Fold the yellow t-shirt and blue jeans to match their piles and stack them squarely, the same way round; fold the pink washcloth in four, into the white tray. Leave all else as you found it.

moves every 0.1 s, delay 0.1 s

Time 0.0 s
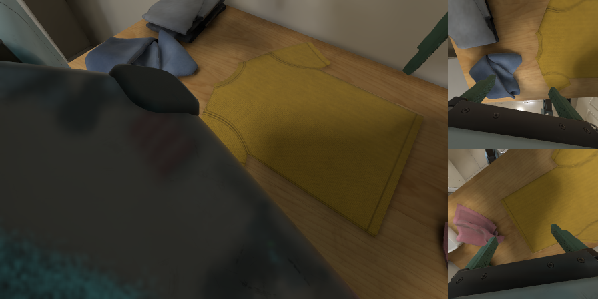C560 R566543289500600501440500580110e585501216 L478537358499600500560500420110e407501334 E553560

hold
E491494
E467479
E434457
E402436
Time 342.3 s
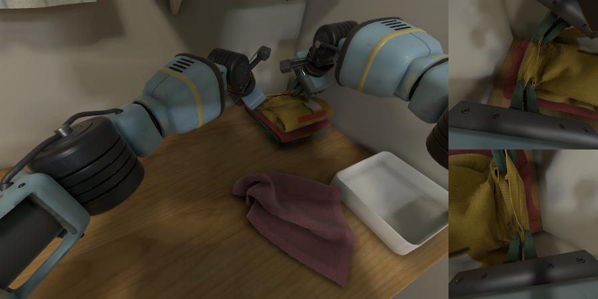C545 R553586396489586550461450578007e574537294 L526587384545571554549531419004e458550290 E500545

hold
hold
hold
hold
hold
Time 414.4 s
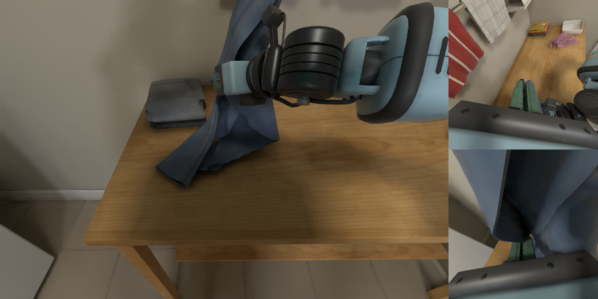C545 R496554350446547570583520551003e597526285 L518501351568560542519542411005e432512287 E500545

R504500500500500499500 L489498500
R505499499501500498500 L486497500
R506498499501500498500 L485497500
R507498499500500498500 L485497499
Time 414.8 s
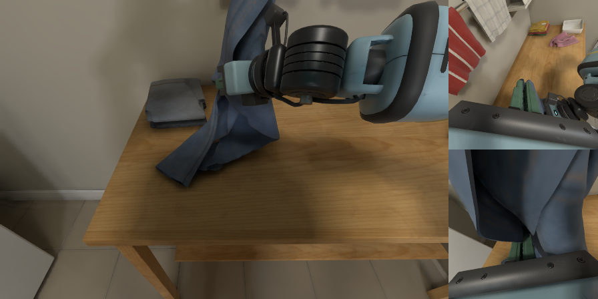C545 R497554350447547570584519551003e598525284 L514501351568560543519542411005e429512287 E500545

R508498499500500497500 L484496499
R508497499500499497500 L483496499
R508496499500499497500e505491495 L483496499
R508495499501500497500e505491495 L482497499
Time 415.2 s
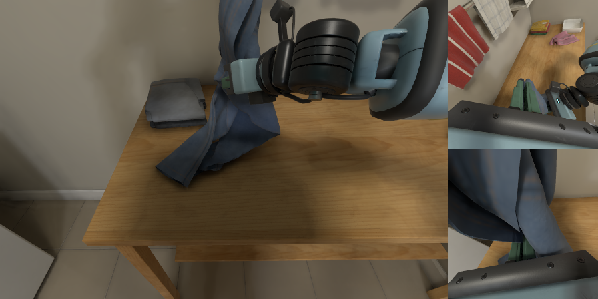C545 R500553349448549570584515552003e600524283 L507499351568560543519542411005e424513287 E500545

R509494499501500497500 L482496499
R510494499500499497500 L481496499
R510493498500499497500 L481497499e487497497
R510492498501500496500 L481497499
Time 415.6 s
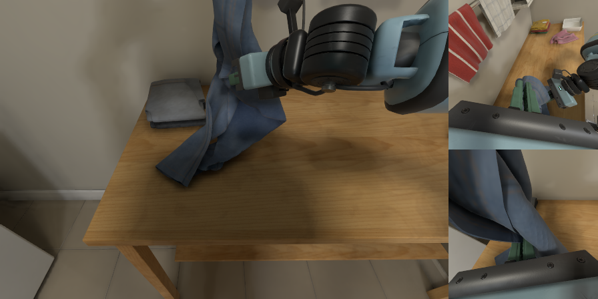C545 R504551349450551570584511553003e603520281 L500498350568560542519542411005e418514286 E500545

R510492498501500496500 L482495498
R511491499501498495500 L483496498
R512489499501496494500 L482496498
R512487498502493492500e507486490 L482496498
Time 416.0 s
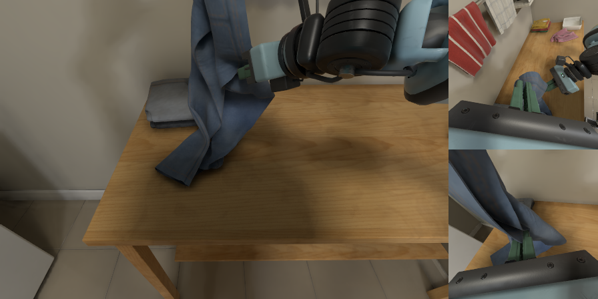C545 R509547348452553570584505554003e605517278 L492497350568560542519542411005e413513284 E500545

R513484497503491490500 L482496498
R514480497503490489500 L482495497
R515478498503490489500 L482495497
R514475498503490489500 L483495496
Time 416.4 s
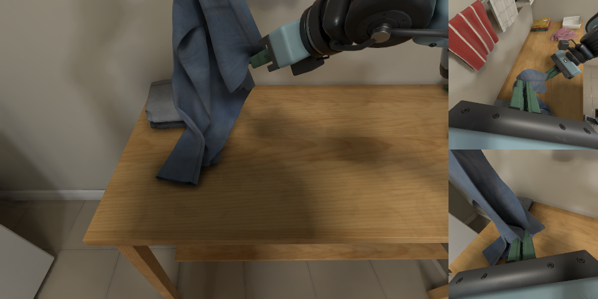C545 R514540347451557566576491564002e608512274 L484495349568560542519542411005e408514283 E500545

R514474498503490489500e504498496 L484496496
R513473497503490489500e502499498 L484496497
R512474498502491490500 L486497497
R510473499503491490500 L487497497
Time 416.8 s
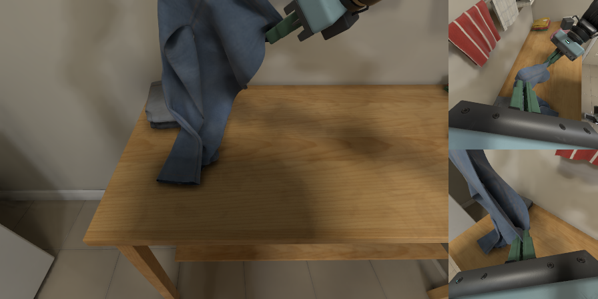C545 R520528346451562561563477574003e610509272 L478494347568560542519541411005e404515282 E500545

R507475498503490490500 L489498497
R506477498502491491500e494499504 L490499498
R505477499502493493500 L491500499
R505478500502493495500 L492500499
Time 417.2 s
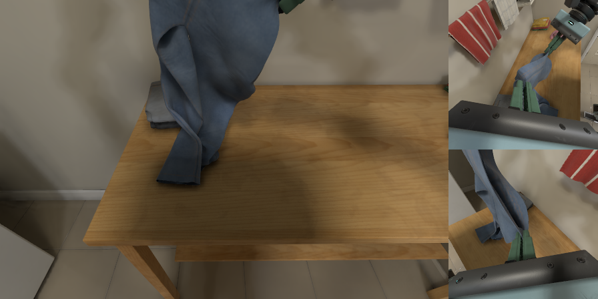C545 R523517345452567557548466581002e607507272 L474493346568560542519542411005e402515281 E500545

R505478499502493495500 L493499499
R505478499501494495500 L493499499
R504478500501494495500 L493500499
R503479500501494496500 L493501499
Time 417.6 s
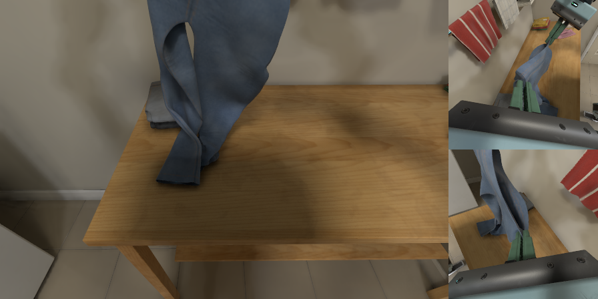C545 R524508345451569553536460584002e604504273 L471493346568560542519541411005e400516280 E500545

R504481500501495496500e490498505 L494501499
R504481500502495496500e489498505 L495500499
R504483500501495496500 L495500499
R504483500501496496500 L495501500
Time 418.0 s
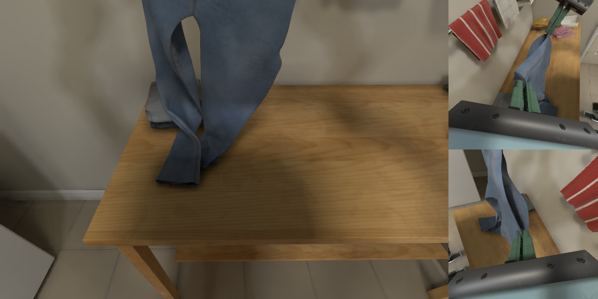C545 R525499345451571550525457587002e599502274 L470493345569559542519541411005e399516279 E500545

R504483500501497497500 L495501500
R503485500501497497500
R503487501501497497500 L496501500
R504492501
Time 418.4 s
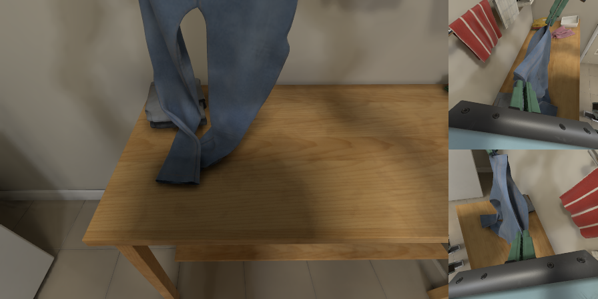C545 R525492344451573547517455588002e594498274 L470493345569559542519542411005e398516279 E500545

hold
hold
hold
R504496500 L497499500
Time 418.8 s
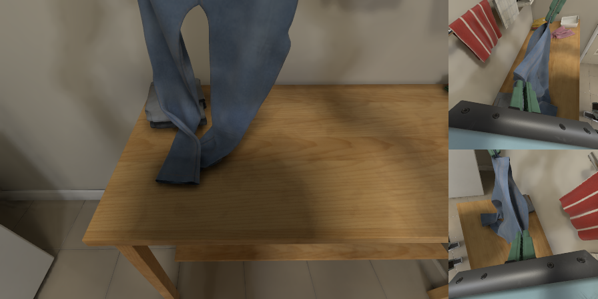C545 R525490344451574546514454588002e593497274 L469493344569559542519542411005e398516279 E500545

R504491500501501500500e500497501 L497495500e503496501
R503485500e499492502 L496488500e506493503
R503481500e499487501 L496483500e508489503
R504477500e497483500 L496480500e509485502
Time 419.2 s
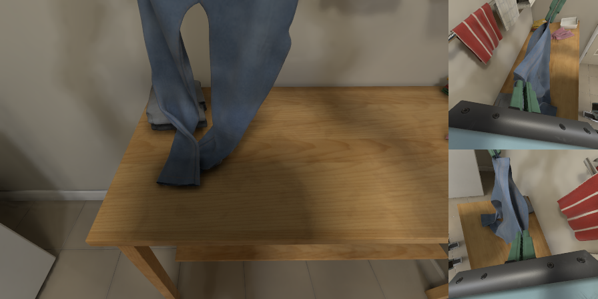C545 R525490345451574547514454588002e592499276 L469493345569559542519542411005e400519281 E500545

R504473501e494480499 L497476500e511481502
R504472501e494479499 L497474500501499502500e510478501
R504473500501502500500e496479498 L497476501e508477499
R504478501e498481498 L497480501e505480499
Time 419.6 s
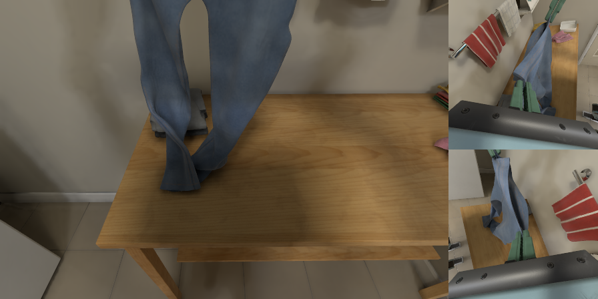C545 R525488347451573547514454587002e589500278 L469490347568559543519543411005e404520284 E500545

R504480501e499482498 L497483500e504482499
R504479501e499481497 L497482500e504481498
R503479501e499481497 L496481501e504480498
R503476500e498478497 L496478500e505477497
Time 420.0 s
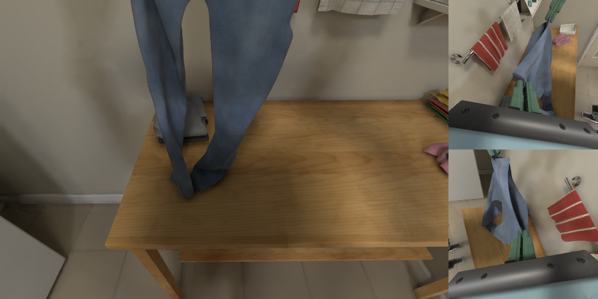C545 R525488349451573547514453587002e588500280 L469490350568559543519543412005e406521287 E500545

R504475500501501500500e498477496 L497478500e504476496
R504478500e499479495 L497481500e503478496
R504481501e499481496 L497483501e503481496
R504478501e497479495 L497481501500500501500e505479496
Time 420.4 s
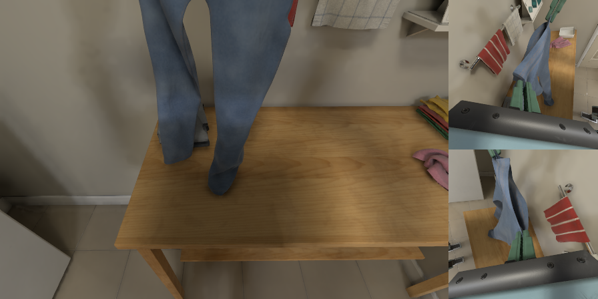C545 R525488353451573548514452587002e587501282 L469491353568559543519543412005e408521289 E500545

R504477501e497477494 L497480500e505478494
R504478500e496477493 L496480500500499502500e505477493
R503480501e496479493 L496482500e505478493
R504483502e496481493 L497485501e506479492
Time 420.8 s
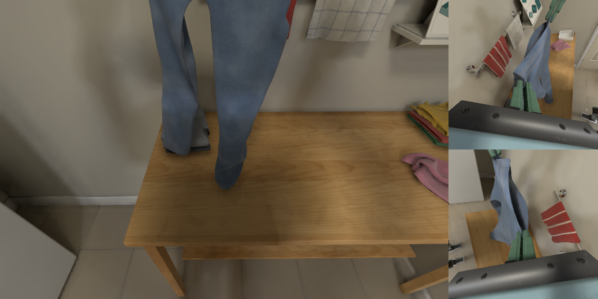C545 R525489358451573548514452587002e584502286 L469492359569558543519543412005e411522293 E500545

R504483503e494480492 L497486503e507478491
R504487504e492482492 L497490504e508480490
R504494505499502500500e492486493 L497497505499499501500e509484490
R504500507498502500500e494492496 L497503506498499501500e508492494
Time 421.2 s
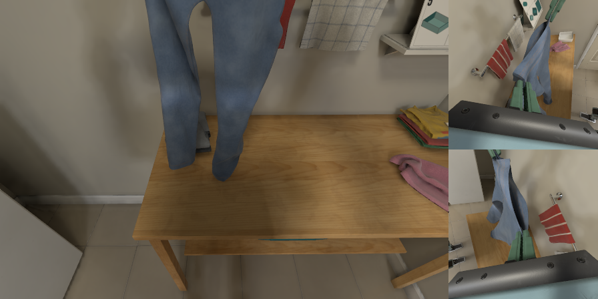C545 R525493368451573548514452587002e581504292 L469496368569559543519543412005e414524299 E500545

R504507507 L496509506e505502501
R504509506 Le502505504
L497498501
hold
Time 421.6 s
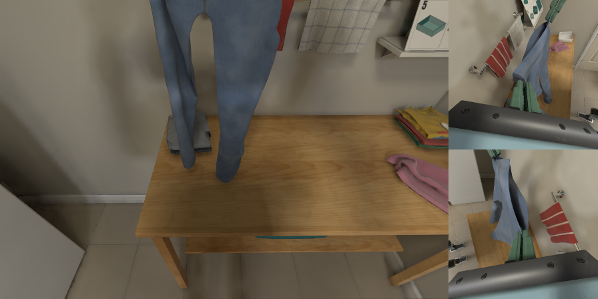C545 R524497372451574546514454588002e579505293 L469501372569559542519541411005e417526299 E500545

hold
hold
hold
hold
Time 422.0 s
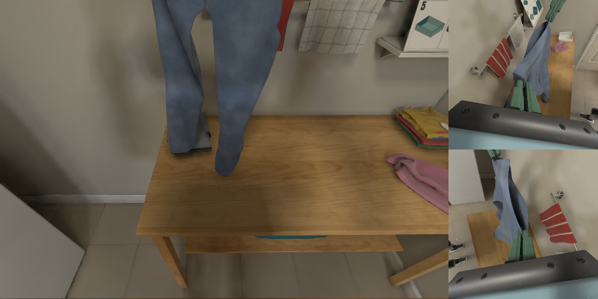C545 R524497372451574547514454588002e579504294 L469500373569559542519542411005e417525300 E500545

hold
hold
hold
hold
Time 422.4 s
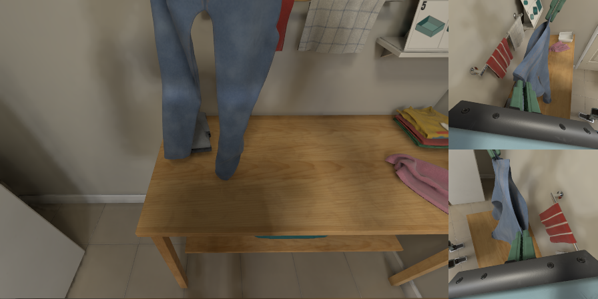C545 R524497372451574547514454588002e579504294 L469500372569559542519542411005e417525300 E500545

hold
hold
hold
hold
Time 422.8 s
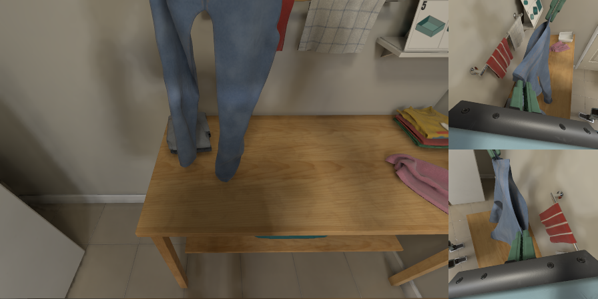C545 R524497372451574547514454588002e579504293 L469500372569559542519542411005e417525300 E500545

hold
hold
hold
hold
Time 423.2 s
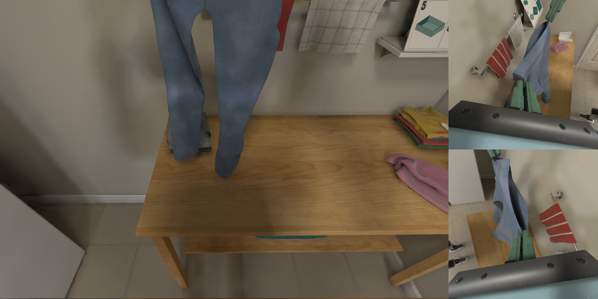C545 R524497372451574547514454588002e579504293 L469500372569559542519542411005e417525300 E500545

hold
hold
hold
hold
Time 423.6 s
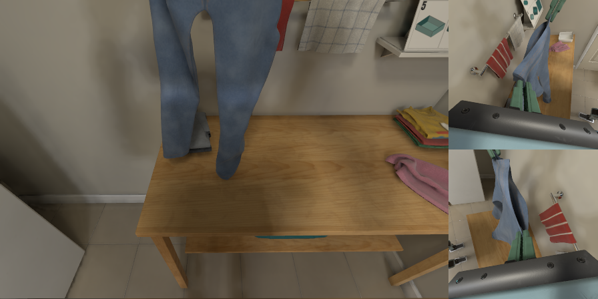C545 R524497372451574547514454588002e579504293 L469500372569559542519542411005e417525300 E500545

hold
hold
hold
hold
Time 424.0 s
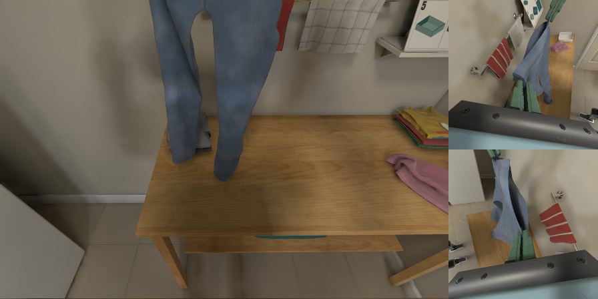C545 R524497372451574547514454588002e579504293 L469500372569559542519542411005e417525300 E500545

hold
hold
hold
hold
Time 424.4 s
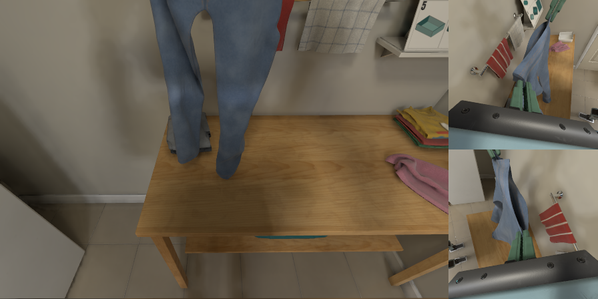C545 R524497372451574547514454588002e579504293 L469500372569559542519542411005e417525300 E500545

hold
hold
hold
hold
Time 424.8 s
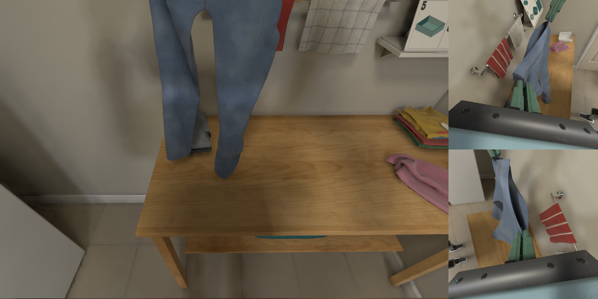C545 R524497372451574547514454588002e579504293 L469500372569559542519542411005e417525300 E500545

R503499501
R502499501 L498501501
R501499501
R501499501 L499500500
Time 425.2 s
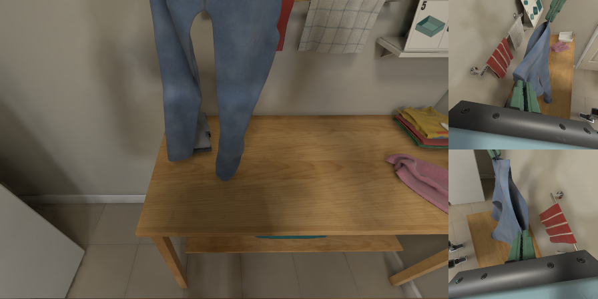C545 R524497372451574547514454588002e579504294 L469500373568559542519542411005e417525300 E500545

hold
hold
L498501500
hold
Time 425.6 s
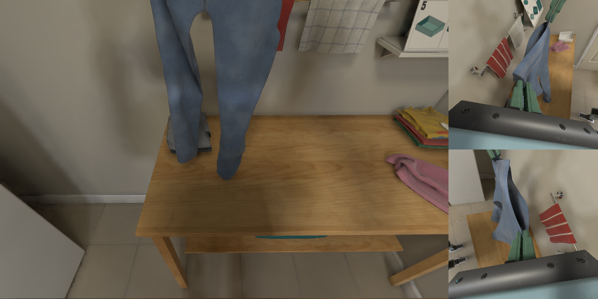C545 R524497372452574547515454588002e578504294 L469500372568559543519542411005e417525300 E500545

hold
E500488
E500463
E500435
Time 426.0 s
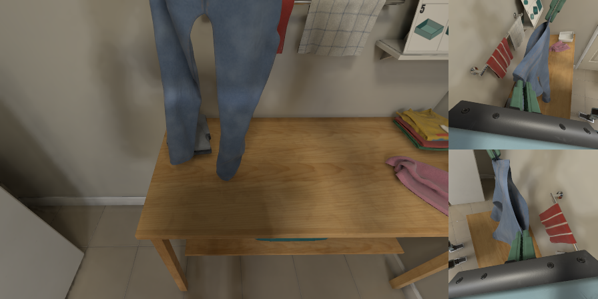C544 R524497372451574547515454588002e578505293 L469501372568559543519542411005e417526300 E500544

E500422
E500431
hold
hold
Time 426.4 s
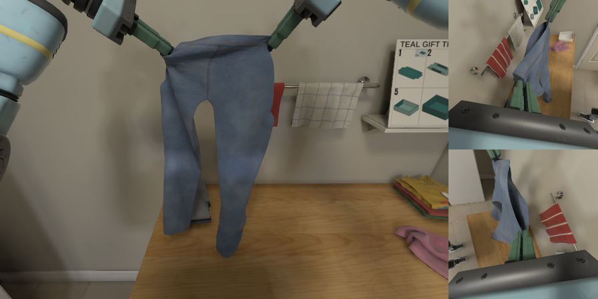C527 R523505370451574547514454588002e578512291 L469508370568559543519542411005e417533297 E500526

hold
hold
hold
hold
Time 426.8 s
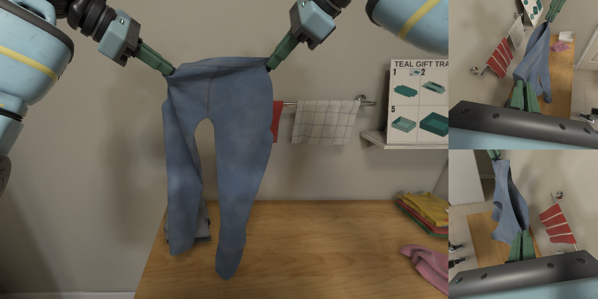C524 R523506370451574547514454588002e578514291 L469509370568559543519542411005e417534297 E500524

hold
hold
hold
hold
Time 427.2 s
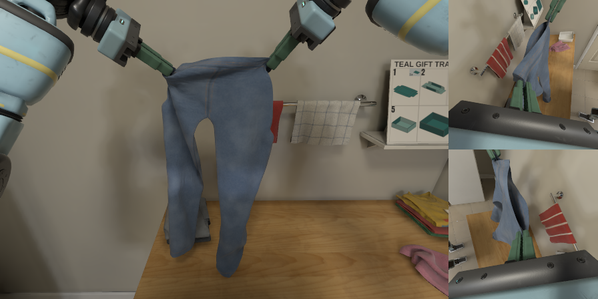C524 R523506370451574547514454588002e578514291 L469509370568559543519542411005e417534297 E500524

hold
hold
hold
hold
